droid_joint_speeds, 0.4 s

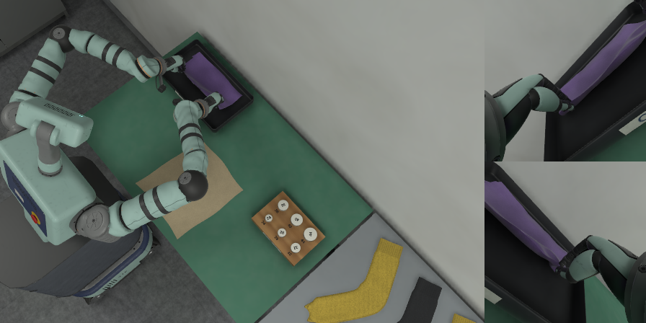R joints 127 54 -104 97 -147 66 -107, 708 -98 38, 27 0 -96, 96 0 27, 0, tips 13 32 103, 14 44 104, 5 38 52. L joints 112 56 -82 99 70 -80 103, 700 98 38, 25 0 -97, -97 0 -25, 0, tips 13 -37 105, 13 -47 106, 5 -38 53. Torso joints 74. Base. Camera 281 -695 1555, 22 23 -95, 75 -66 1

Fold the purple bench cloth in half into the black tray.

[-0.03, 0.02, -0.05, 0.19, -0.25, 0.10, 0.20, 1.00, 0.000, 0.000, 0.000, 0.000, 0.000, 0.000, 0.000, 0.000, 0.000, -0.06, 0.04, -0.02, 0.17, -0.09, -0.07, 0.17, 1.00, 0.000, 0.000, 0.000, 0.000, 0.000, 0.000, 0.000, 0.000, 0.000, 0.000, 0.000, 0.000, 0.000]
